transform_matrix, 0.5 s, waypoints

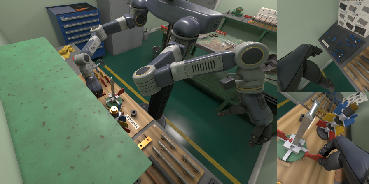R 495 32 149, 1 -7 -100, -14 99 -7, 0, tips 14 38 124, 24 52 126, 6 54 125, -10 42 56, -22 42 51. L 179 620 423, 0 0 -100, 2 -100 0, 96, tips 15 12 123, 21 -106 124, 4 -106 125, -13 -107 122, -28 -104 102. Base. Camera 584 617 791, -38 -56 -74, -86 50 7
right matrix: -0.990 -0.138 0.011 0.495 -0.139 0.988 -0.067 0.032 -0.001 -0.068 -0.998 0.149; gripper: 0.000; thumb: 0.014 0.038 0.124; index: 0.024 0.052 0.126; middle: 0.006 0.054 0.125; ring: -0.010 0.042 0.056; little: -0.022 0.042 0.051
left matrix: 1.000 0.020 -0.004 0.179 0.020 -1.000 -0.001 0.620 -0.004 0.001 -1.000 0.423; gripper: 0.096; thumb: 0.015 0.012 0.123; index: 0.021 -0.106 0.124; middle: 0.004 -0.106 0.125; ring: -0.013 -0.107 0.122; little: -0.028 -0.104 0.102
base: 0.000 0.000 0.000

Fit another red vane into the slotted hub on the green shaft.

right matrix: -0.651 -0.756 0.069 0.447 -0.759 0.651 -0.014 0.097 -0.035 -0.062 -0.997 0.148; thumb: 0.017 0.051 0.119; index: 0.022 0.044 0.122; middle: 0.006 0.048 0.122; ring: -0.010 0.042 0.057
left matrix: 1.000 0.020 -0.003 0.179 0.020 -1.000 -0.001 0.621 -0.003 0.001 -1.000 0.423
